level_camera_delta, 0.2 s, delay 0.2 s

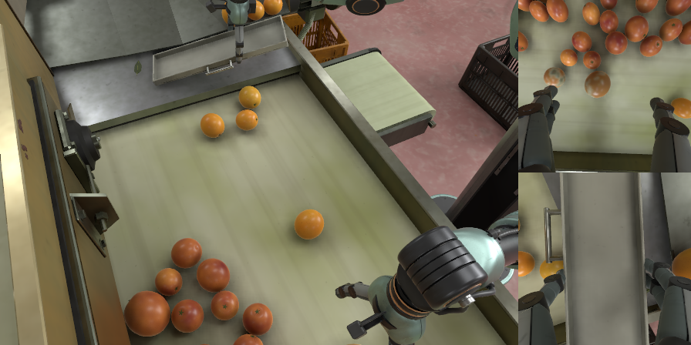R -64 736 974, -8 99 6, -13 -7 99, 103, tips 0 -61 146, 12 60 147, -12 60 147. L 169 664 161, -14 99 -7, -42 0 91, 126, tips 0 75 145, 12 -74 147, -12 -74 147. Camera 874, 0 82 58, 100 0 0

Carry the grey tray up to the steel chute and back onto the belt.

R538503514500494501485t500538499i500463499m500472501 L500500500
